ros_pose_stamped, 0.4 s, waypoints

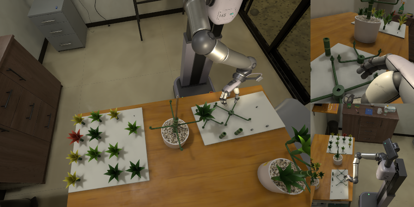R 492 -36 71, 64 4 -77, 6 -100 0, 42, tips 13 12 104, 20 66 105, 5 66 105, -8 34 55. Base. Camera 827 -409 807, -48 -1 -88, 13 99 -9
pose: {position: {x: 0.4923, y: -0.0356, z: 0.0707}, orientation: {x: -0.939, y: -0.030, z: -0.342, w: 0.010}}
gripper: {position: 0.0415}
thumb: {thumb_x: 0.0128, thumb_y: 0.0121, thumb_z: 0.1042}
index: {index_x: 0.0201, index_y: 0.0663, index_z: 0.1052}
middle: {middle_x: 0.0054, middle_y: 0.0662, middle_z: 0.1055}
ring: {ring_x: -0.0084, ring_y: 0.0336, ring_z: 0.0552}
base: {forward: 0.0000, left: 0.0000, turn_left: 0.000}

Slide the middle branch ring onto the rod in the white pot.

pose: {position: {x: 0.5265, y: -0.0289, z: 0.0263}, orientation: {x: -0.939, y: -0.035, z: -0.341, w: 0.011}}
thumb: {thumb_x: 0.0129, thumb_y: 0.0126, thumb_z: 0.1040}
index: {index_x: 0.0200, index_y: 0.0664, index_z: 0.1052}
middle: {middle_x: 0.0053, middle_y: 0.0667, middle_z: 0.1054}
ring: {ring_x: -0.0085, ring_y: 0.0343, ring_z: 0.0547}
